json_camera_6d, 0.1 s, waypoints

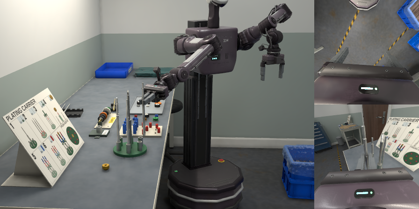R -57 -14 1597, -51 44 -74, -85 -13 51, 10. L 607 -146 1993, 1 96 28, 91 -13 40, 110. Base. Camera 659, -1 -96 -28
{"right": {"position": [-0.057, -0.014, 1.597], "rotation": [-0.125, -0.887, -0.444, -0.853, -0.132, 0.505], "gripper": 0.010}, "left": {"position": [0.607, -0.146, 1.993], "rotation": [-0.424, -0.251, 0.870, 0.905, -0.133, 0.403], "gripper": 0.110}, "base": [0.000, 0.000, 0.000]}

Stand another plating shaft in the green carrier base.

{"right": {"position": [-0.074, -0.001, 1.571], "rotation": [-0.122, -0.888, -0.443, -0.854, -0.133, 0.503], "gripper": 0.000}, "left": {"position": [0.606, -0.146, 1.994], "rotation": [-0.424, -0.251, 0.870, 0.905, -0.132, 0.403], "gripper": 0.110}, "base": [0.000, 0.000, 0.000]}
